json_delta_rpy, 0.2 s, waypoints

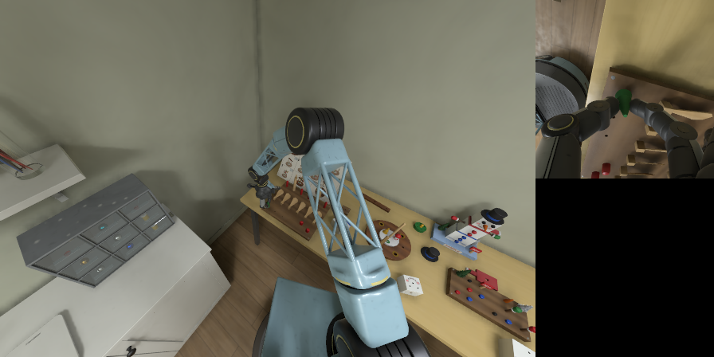R 624 383 859, 3 -16 -99, 99 -14 5, 11, tips 0 -18 176, 30 123 159, 0 16 178, -30 121 160. Base. Camera 17 224 1758, 66 17 -73, 25 -97 0

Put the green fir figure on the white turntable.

{"arm": {"position": {"x": 0.1, "y": 0.1, "z": 2.4}, "grip": 0.00, "thumb": {"thumb_x": 0.0, "thumb_y": 8.5, "thumb_z": -3.5}, "index": {"index_x": 0.0, "index_y": -7.8, "index_z": 6.2}, "middle": {"middle_x": 0.0, "middle_y": -14.3, "middle_z": -6.0}, "ring": {"ring_x": 0.0, "ring_y": -7.9, "ring_z": 5.9}}}
